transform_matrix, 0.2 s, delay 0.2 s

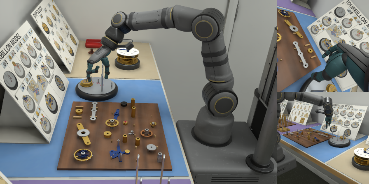R 484 -104 969, -4 7 -100, 90 45 0, 34, tips 13 7 104, 12 71 105, 5 37 62. Base. Camera 426 936 1477, -8 -88 -47, -100 6 6
matrix: -0.444 0.895 -0.036 0.484 0.892 0.445 0.072 -0.104 0.080 0.000 -0.997 0.969; gripper: 0.034; thumb: 0.013 0.007 0.104; index: 0.012 0.071 0.105; middle: 0.005 0.037 0.062
base: 0.000 0.000 0.000

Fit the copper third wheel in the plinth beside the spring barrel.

matrix: -0.877 0.475 -0.074 0.421 0.473 0.880 0.045 0.002 0.086 0.005 -0.996 0.969; gripper: 0.035; thumb: 0.012 0.007 0.104; index: 0.012 0.072 0.105
